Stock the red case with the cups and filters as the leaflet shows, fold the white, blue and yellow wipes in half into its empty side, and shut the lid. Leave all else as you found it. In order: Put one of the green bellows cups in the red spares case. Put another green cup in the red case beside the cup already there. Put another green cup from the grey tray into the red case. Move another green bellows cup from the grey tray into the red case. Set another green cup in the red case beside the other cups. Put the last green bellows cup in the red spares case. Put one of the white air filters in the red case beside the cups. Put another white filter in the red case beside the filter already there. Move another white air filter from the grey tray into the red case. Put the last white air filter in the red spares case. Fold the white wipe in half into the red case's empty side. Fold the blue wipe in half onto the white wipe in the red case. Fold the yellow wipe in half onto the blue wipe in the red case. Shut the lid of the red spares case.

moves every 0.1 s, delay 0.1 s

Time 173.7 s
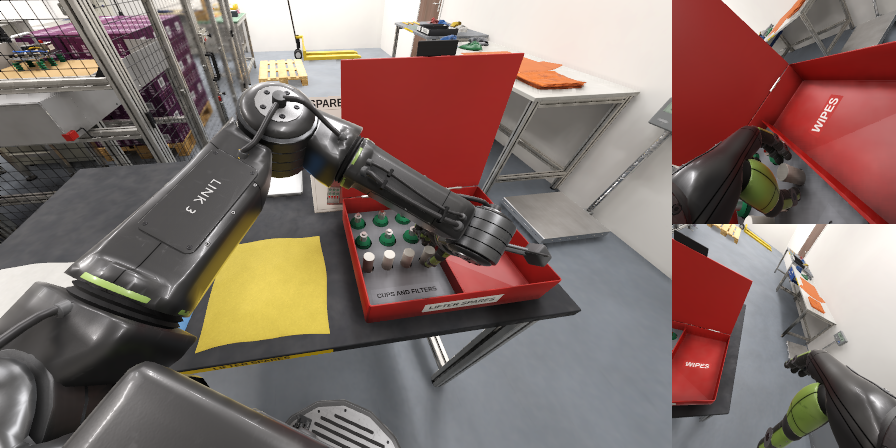C545 R623513299500600500534500594096t515488623i521606624m504606625r487607622l472604602e610499210 L550607332487599510475507403040t515482624i524428625m507426625r490459559l478460554e480534323 E520546

Lr500500504l500500503
Ll500500502
Lr500500502
Lr500500502
Ll500500501
Lr500501501
hold
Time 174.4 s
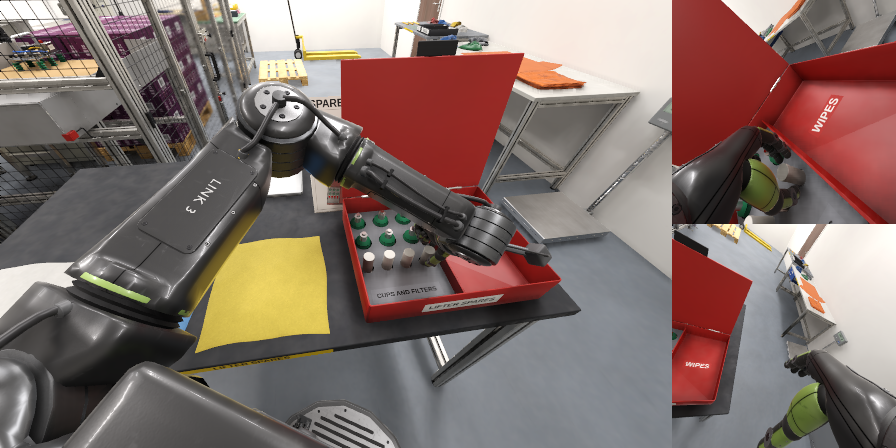C545 R623513299500600500534500594096t515488623i521606624m504606625r487607622l472604602e610499210 L550607332488599510475507403039t515480624i524426625m507426626r490460566l478460559e480534323 E520546

Ll501501501
L498498499
L498491499
L499482500e499488497
L499474500500501500500
L498469501500503500500
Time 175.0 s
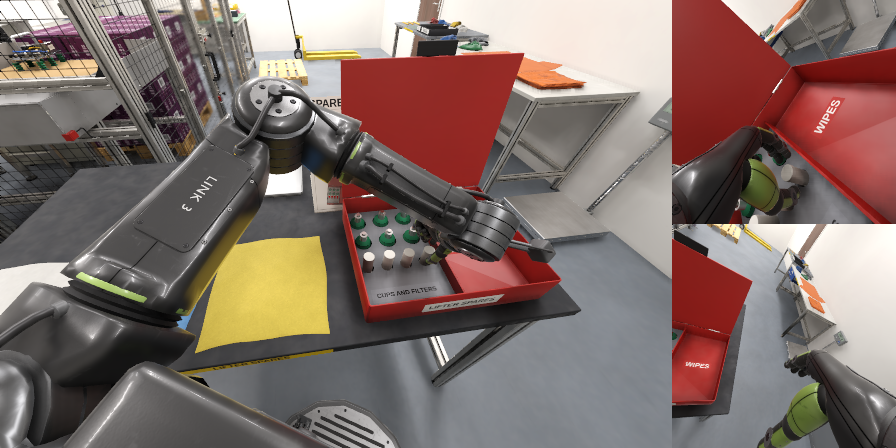C545 R623513299500600500534500594096t515488623i521606624m504606625r487607622l472604602e610499210 L550603332488599510475507403039t515480624i524426625m507426626r490460566l479461560e480531322 E520546

L497469504499509500500
L496473507498514500500
L495480508498516500500
L495486508499517500500
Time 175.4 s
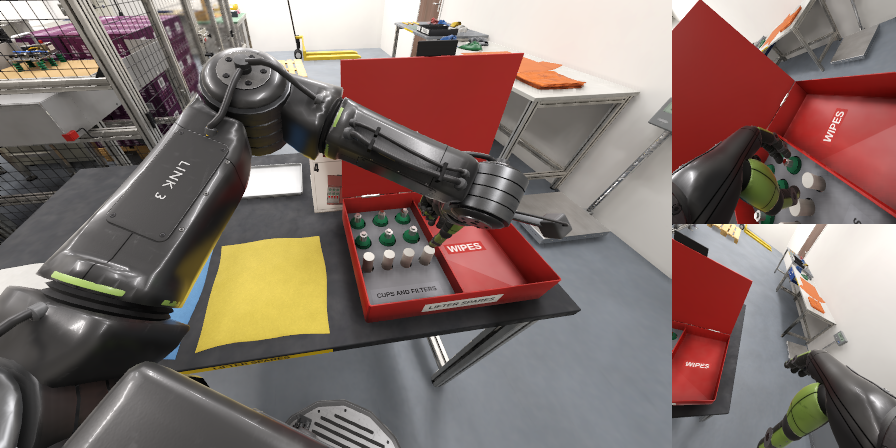C545 R623512299500600500534500594096t515488623i521606624m504606625r487607622l472604602e610499210 L550591334489599510464506407039t515480624i524426625m507426626r490460566l479461560e473525323 E520546

L496491507499517500500e478498505
L496493506498517499500e479499504
L496494506498517499500
L495494507498516500500
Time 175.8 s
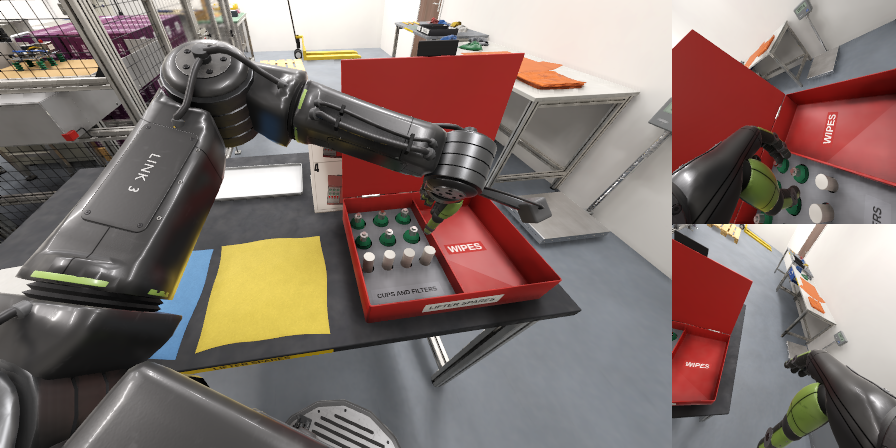C545 R623512299500600500534500594096t515488623i521606624m504606625r487607622l472604602e611499210 L548587337491599510441503419039t515480624i524426625m507426626r490460566l479461560e463524325 E520546

L495494507498516500500
L496495507498517499500
L496496507498517499500
L496496506498517500500
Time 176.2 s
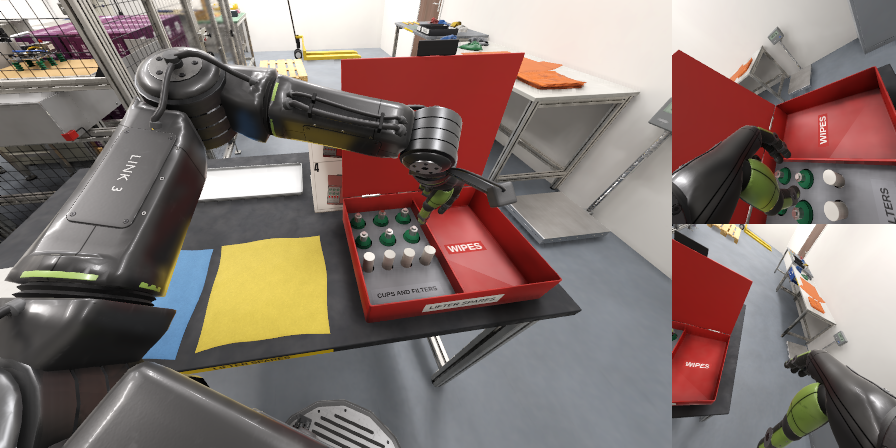C545 R623512299500600500534500594096t515488623i521606624m504606625r487607622l472604602e611499210 L547585340494599509423501436039t515480624i524426625m507426626r490460566l479461560e455527327 E520546

L496495506499517500500
L496495506499516500500
L495496506498517500500
L495497506498517500500e492508502
